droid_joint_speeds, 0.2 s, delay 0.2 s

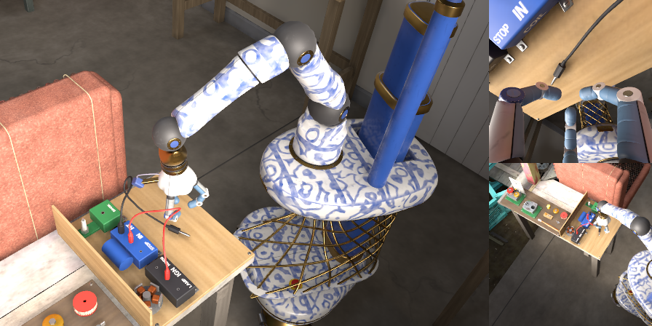R joints -29 33 -18 97 14 59 134, 491 141 791, -13 2 -99, -61 -79 7, 31, tips 0 -23 132, 20 12 133, -20 12 132. Torso joints 390. Camera 704 959 1787, -29 -66 -70, -95 30 11

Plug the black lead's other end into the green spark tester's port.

[0.03, 0.26, 0.05, -0.17, 0.04, -0.06, -0.04, 0.78, 0.000, 0.000, 0.000, 0.000, 0.000, 0.000, 0.000, 0.000, 0.000, 0.000]
